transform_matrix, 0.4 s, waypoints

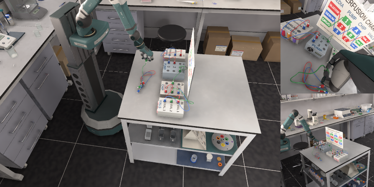R 525 52 172, -16 -1 -99, 99 7 -16, 2, tips 16 34 107, 19 56 108, 6 45 63. Base. Camera 1009 -1028 1173, -30 58 -76, 91 41 -5
matrix: -0.072 0.985 -0.157 0.525 0.997 0.071 -0.008 0.052 0.004 -0.157 -0.988 0.172; gripper: 0.002; thumb: 0.016 0.034 0.107; index: 0.019 0.056 0.108; middle: 0.006 0.045 0.063
base: 0.000 0.000 0.000

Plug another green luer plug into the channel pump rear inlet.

matrix: -0.071 0.985 -0.157 0.525 0.997 0.071 -0.009 0.052 0.003 -0.157 -0.988 0.172; gripper: 0.000; thumb: 0.018 0.051 0.096; index: 0.022 0.039 0.096
